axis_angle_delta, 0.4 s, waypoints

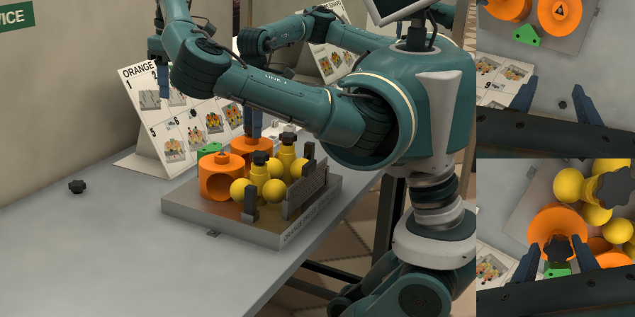R 372 57 149, 0 0 -100, -78 63 0, 49. L 483 215 270, 0 0 -100, -4 100 0, 54. Base. Camera -269 1196 644, 47 -79 -40, -86 -52 1

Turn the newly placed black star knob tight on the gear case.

right position: 0.0 0.0 0.0; rotation: 0.02 -0.01 1.00 5.6; gripper: 0.9
left position: 0.0 0.0 0.0
base: 0.0 0.0 0.0
